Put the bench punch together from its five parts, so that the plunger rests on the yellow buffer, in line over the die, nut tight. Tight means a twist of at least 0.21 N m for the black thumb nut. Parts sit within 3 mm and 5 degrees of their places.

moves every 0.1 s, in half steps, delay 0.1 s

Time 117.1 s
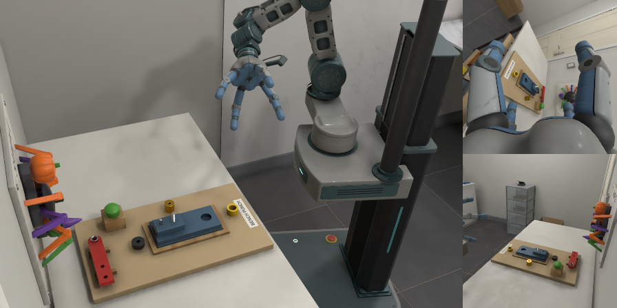C537 R519677534503529404410458485160t500407658i593500658m500593658r407500658e565627614

hold
R500494500
R500480500e500482500
R500464500e500464500
R500454500e500454500
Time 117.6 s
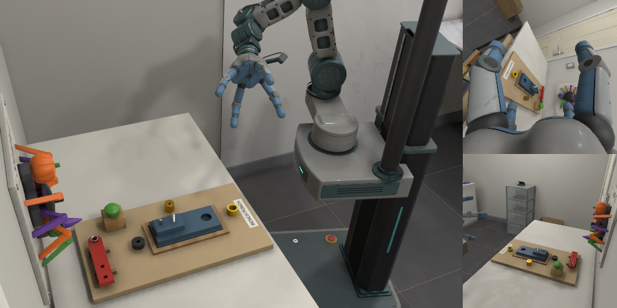C537 R519673534503529404410458485160t500407658i593500658m500593658r407500658e566626614

R500454500e500456500
R500460500e498458499
R500476500e496468501
hold
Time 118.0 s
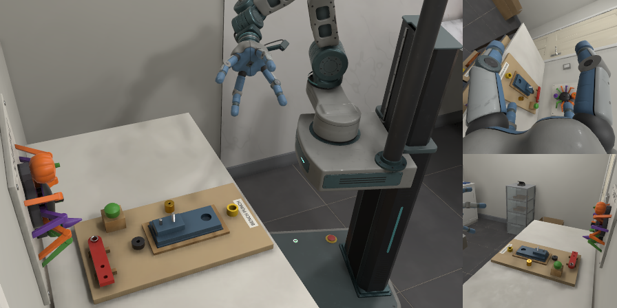C537 R519664534503529404410458485160t500407658i593500658m500593658r407500658e566616613

hold
hold
hold
hold
B502500504
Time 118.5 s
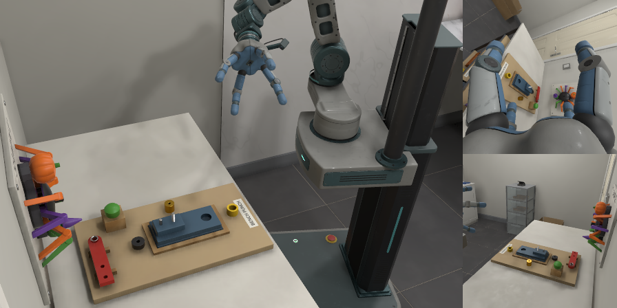C537 R519664534503529404410458485160t500407658i593500658m500593658r407500658e565615614

B510500515
B520501533
B530501550
R497500497 B537502560
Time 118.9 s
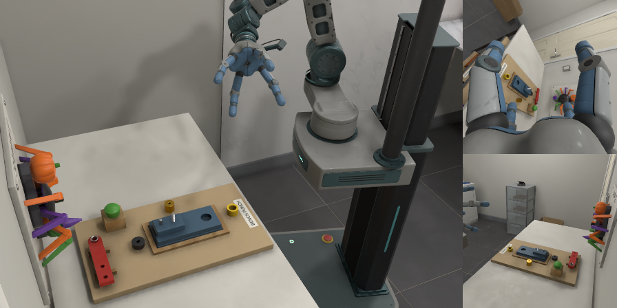C537 R517664530507529405411458481160t500407658i593500658m500593658r407500658e559615611

B540502563
R501500498 B538502561
B533502552
B525501540
